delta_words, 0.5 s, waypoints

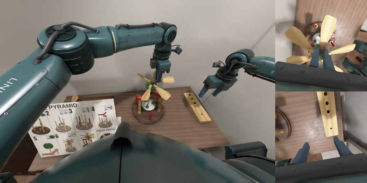R 383 382 322, 1 100 0, 99 -1 11, 70. L 106 313 371, 3 100 -1, 16 -2 -99, 12. Base. Head -7 48. Camera 605, 0 74 67, 100 0 0

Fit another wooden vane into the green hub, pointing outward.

L down 13 tipaway 1 close 5
